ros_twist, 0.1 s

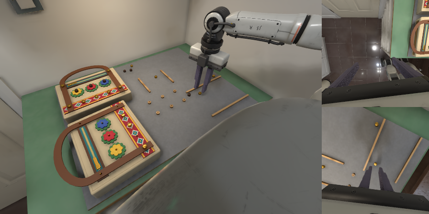R 389 -505 58, -1 1 -100, -99 -11 1, 26. L 380 300 247, 0 0 -100, 0 -100 0, 128. Base. Head -41 48. Camera 129 -52 486, 50 -44 -75, -66 -75 0

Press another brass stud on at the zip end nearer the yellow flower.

right_twist: {linear: {x: 0.009, y: -0.020, z: -0.048}, angular: {x: 0.00, y: 0.00, z: 0.00}}
right_gripper: {position: 0.026}
left_twist: {linear: {x: 0.000, y: 0.000, z: 0.000}, angular: {x: 0.00, y: 0.00, z: 0.00}}
left_gripper: {position: 0.128}
cmd_vel: {linear: {x: 0.000, y: 0.000}, angular: {z: 0.00}}
head: {pan: 0.00, tilt: 0.00}
